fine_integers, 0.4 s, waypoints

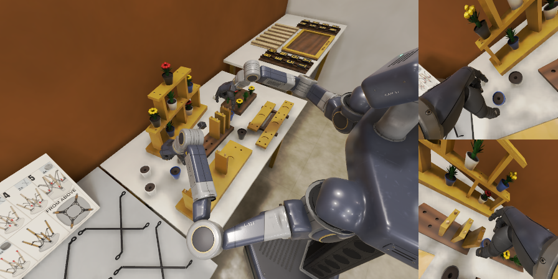R 599 -208 182, -1 0 -100, 100 -6 -1, 54, tips 15 0 125, 15 94 125, 6 43 75, -10 40 66, -22 39 60. L 624 163 133, 1 -1 -100, -100 1 -1, 50, tips 15 -2 124, 15 -91 126, 6 -44 74, -10 -40 66, -22 -39 59. Base. Camera 202 530 846, 37 -55 -74, -84 -54 -2
59939,-20828,18219,-22875,-21487,71,5364,1519,9,12480,1541,9410,12545,618,4335,7475,-1000,4002,6626,-2158,3930,5972,62401,16293,13279,22046,-22325,208,5000,1450,-229,12414,1474,-9109,12568,610,-4351,7393,-978,-4044,6569,-2158,-3884,5913,0,0,0

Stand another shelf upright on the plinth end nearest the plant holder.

59935,-20883,18229,-22869,-21490,68,5403,1521,-24,12475,1545,9430,12543,616,4337,7487,-1003,4008,6647,-2121,3931,5928,75520,24654,8046,22181,-22142,3,4973,1466,-215,12413,1483,-9083,12550,613,-4348,7353,-987,-4116,6504,-2135,-3887,5921,1,14,-2
